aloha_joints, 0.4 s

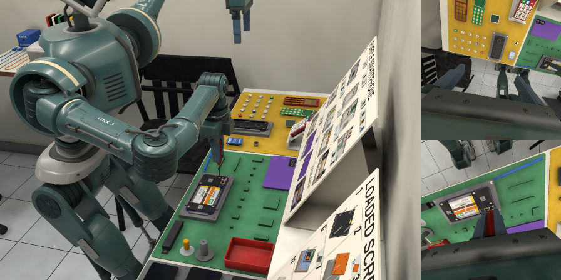R joints 79 19 -85 108 -99 94 93, 375 -12 94, 0 1 -100, 8 100 1, 14. L joints -12 123 30 110 125 -92 32, 365 337 321, 0 0 -100, 0 -100 0, 110. Torso joints 363. Base. Camera 698 -992 759, -28 81 -51, 95 29 -7
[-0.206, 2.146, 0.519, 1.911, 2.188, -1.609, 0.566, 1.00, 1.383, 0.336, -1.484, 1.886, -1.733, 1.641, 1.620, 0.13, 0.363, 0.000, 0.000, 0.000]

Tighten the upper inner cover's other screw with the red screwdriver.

[-0.207, 2.147, 0.519, 1.910, 2.188, -1.609, 0.565, 1.00, 1.374, 0.337, -1.479, 1.881, -1.734, 1.643, 1.712, 0.00, 0.363, 0.000, 0.000, 0.000]
